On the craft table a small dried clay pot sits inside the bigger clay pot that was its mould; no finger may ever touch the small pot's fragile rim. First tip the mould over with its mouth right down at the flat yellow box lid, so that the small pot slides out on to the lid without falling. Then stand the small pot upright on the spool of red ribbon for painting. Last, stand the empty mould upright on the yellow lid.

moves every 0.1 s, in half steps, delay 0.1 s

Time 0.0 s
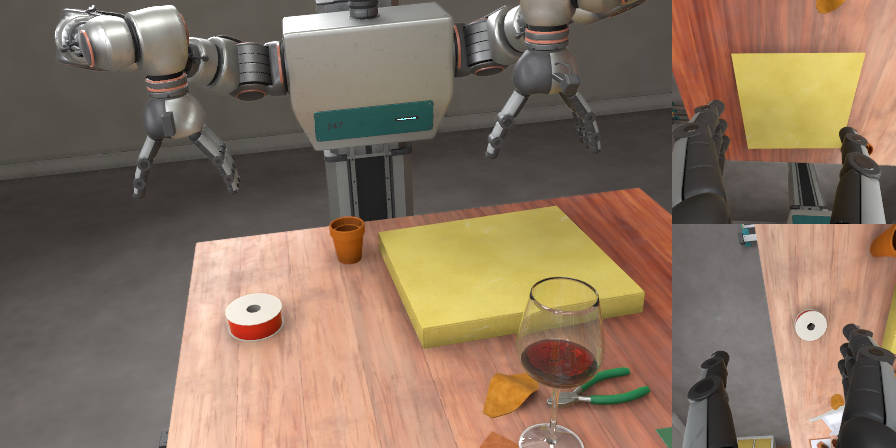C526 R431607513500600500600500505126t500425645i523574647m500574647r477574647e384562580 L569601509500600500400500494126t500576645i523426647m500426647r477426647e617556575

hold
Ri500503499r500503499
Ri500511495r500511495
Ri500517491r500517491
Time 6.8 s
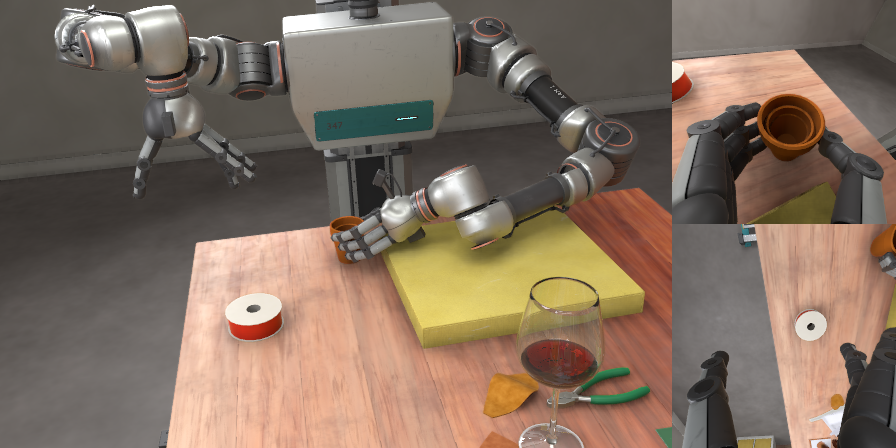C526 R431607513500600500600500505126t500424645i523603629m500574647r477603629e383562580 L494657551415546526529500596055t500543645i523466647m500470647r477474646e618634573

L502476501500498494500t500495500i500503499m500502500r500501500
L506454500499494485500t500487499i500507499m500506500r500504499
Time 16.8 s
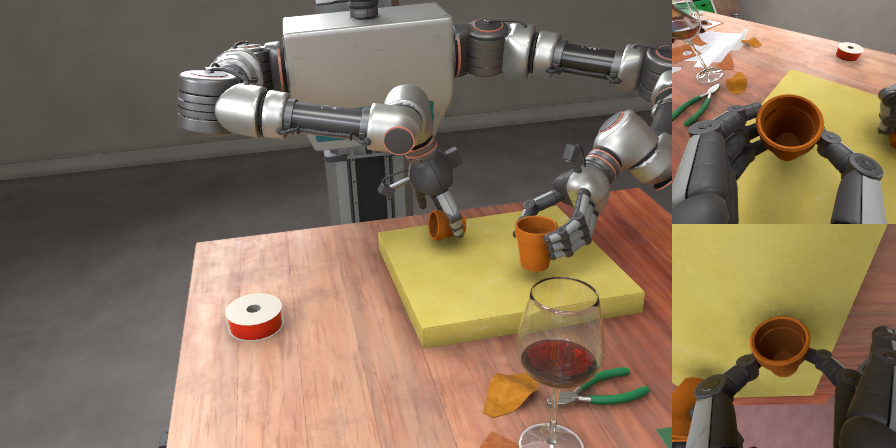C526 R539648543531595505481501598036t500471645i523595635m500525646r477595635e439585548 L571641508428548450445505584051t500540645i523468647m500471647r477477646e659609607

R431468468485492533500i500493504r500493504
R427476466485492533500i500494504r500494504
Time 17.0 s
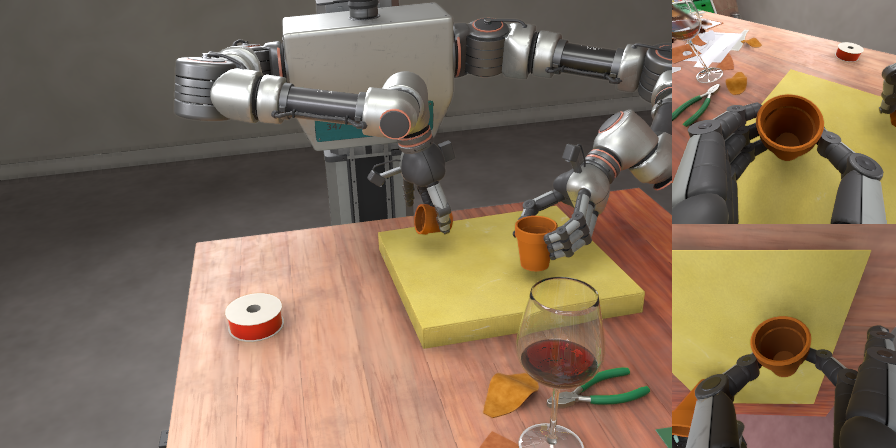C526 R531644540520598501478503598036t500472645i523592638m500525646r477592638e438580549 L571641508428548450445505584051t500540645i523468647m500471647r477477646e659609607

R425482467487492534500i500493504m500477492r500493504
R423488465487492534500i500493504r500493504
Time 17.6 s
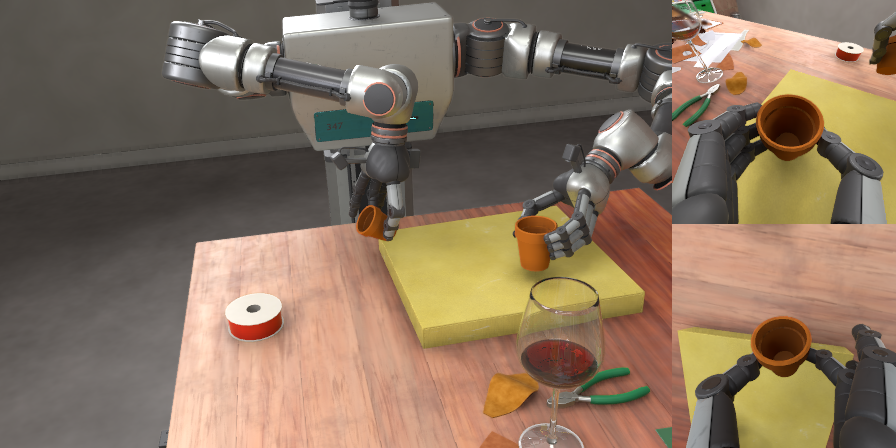C526 R508640529487598488468507594036t500472645i523582643m500525646r477582643e436566553 L571641508428548450445505584051t500540645i523468647m500471647r477477646e659609607

R422500464487492534500
R422502464485492535500
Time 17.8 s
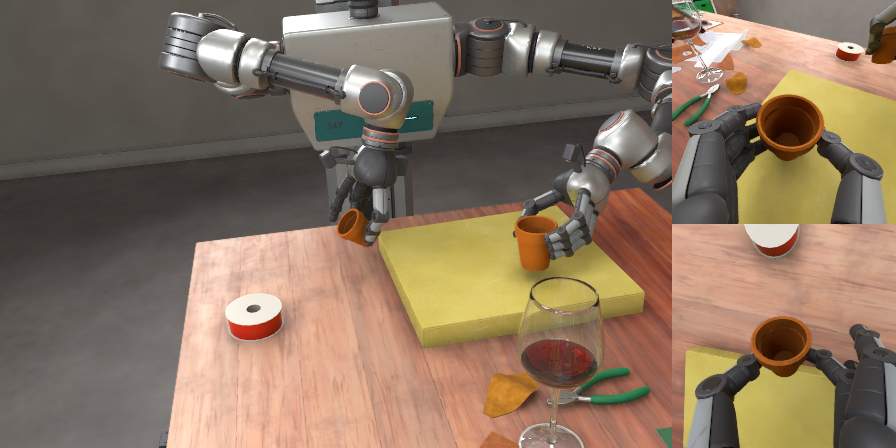C526 R497640524473594482463507593036t500472645i523579645m500525646r477579645e435564554 L571641508428548450445505584051t500540645i523468647m500471647r477477646e659609607

R422506464485492535500
R423508465487492534500
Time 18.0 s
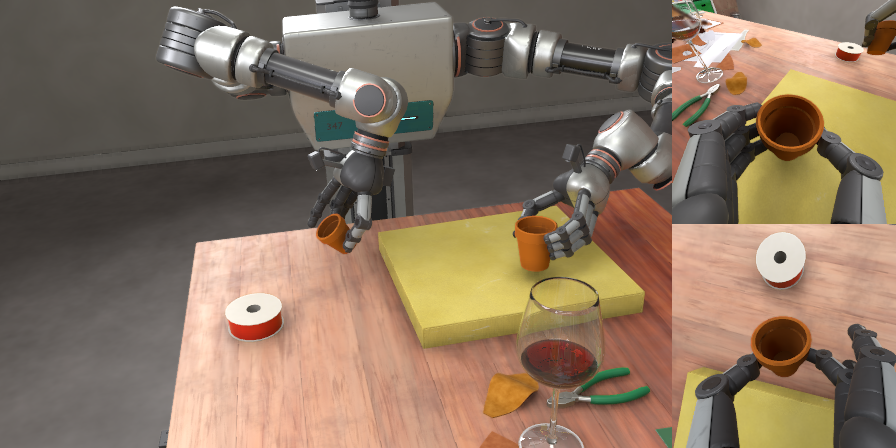C526 R488640520462589475459508591036t500472645i523578645m500525646r477578645e435562555 L571641508428549450445505584051t500540645i523468647m500471647r477477646e659609607

R423510467487492534500
R421512466487492534500
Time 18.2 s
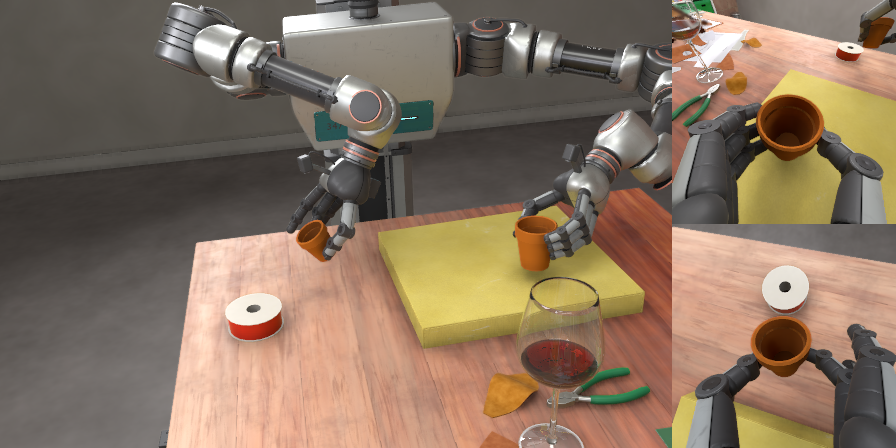C526 R482641517454584472457507590036t500472645i523578645m500525646r477578645e434561555 L571641508428548450445505584051t500540645i523468647m500471647r477477646e659609607

R422516464487492534500
R423520465485492533500
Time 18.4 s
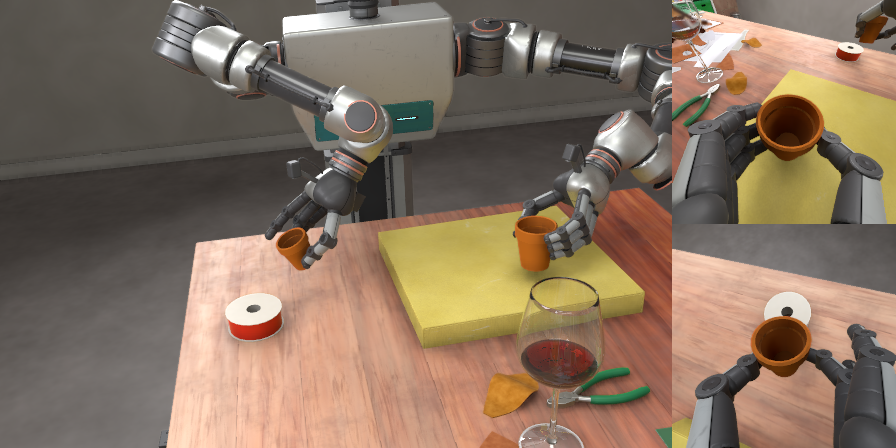C526 R473642513445577467453505588036t500472645i523578645m500525646r477578645e434560556 L571641508428548450445505584051t500540645i523468647m500471647r477477646e659609607

R427526466485492535500e514504497
R432532470487492534500
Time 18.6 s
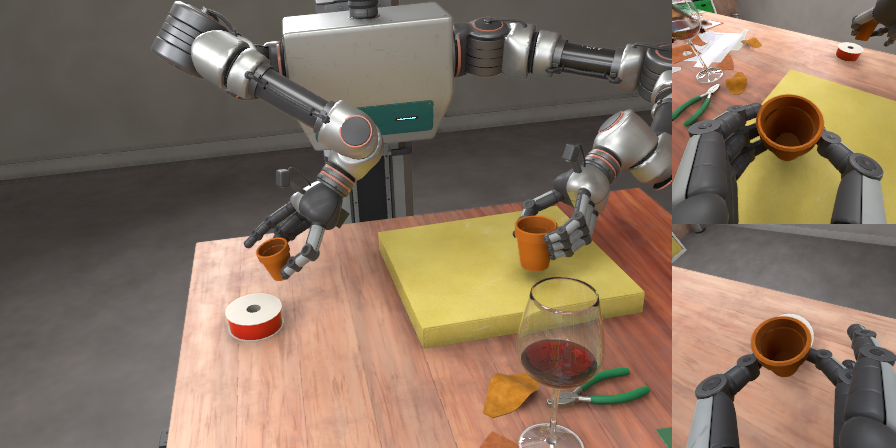C526 R464643509438568461450504587036t500472645i523578645m500525646r477578645e434560555 L571641508428549450445505584051t500540645i523468647m500471647r477477646e659609607

R450534479490492526500e507528488
R473534488493494519500e499540485
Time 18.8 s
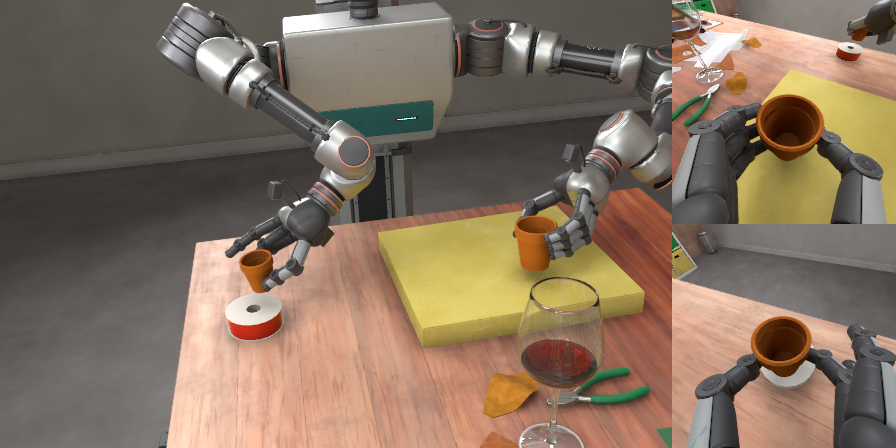C526 R455647505430555455447501585036t500472645i523578645m500525646r477578645e436562555 L571641508428549450445505584051t500540645i523468647m500471647r477477646e659609607

R487522495e498530489
hold
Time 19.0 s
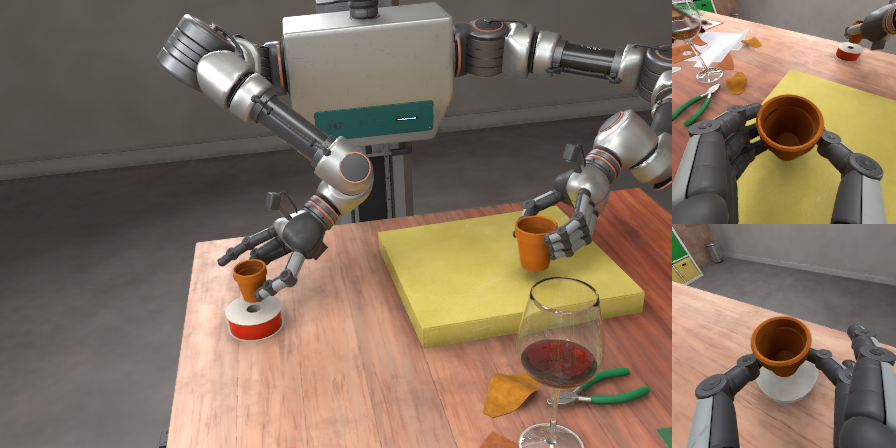C526 R453651504428551453445500584036t500472645i523578645m500525646r477578645e436566553 L571641508428549450445505584051t500540645i523468647m500471647r477477646e659609607

hold
hold
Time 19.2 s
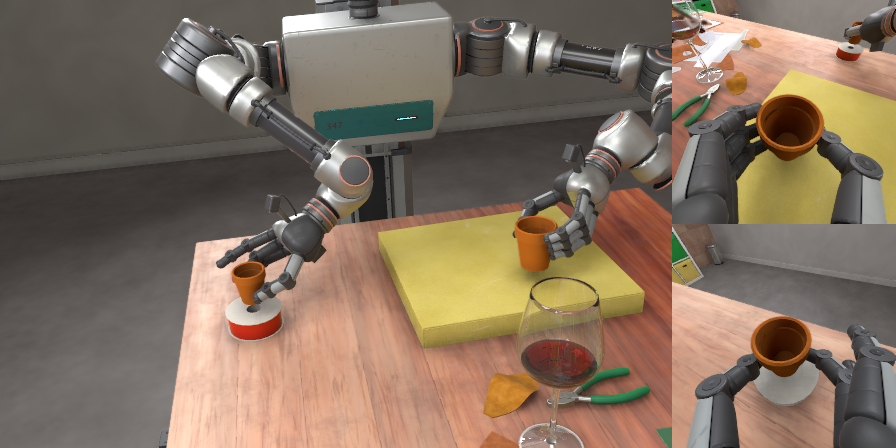C526 R452651504428550453445500584036t500472645i523578645m500525646r477578645e436567553 L571641508428549450445505584051t500540645i523468647m500471647r477477646e659609607

R498514499497500503500
R495526496
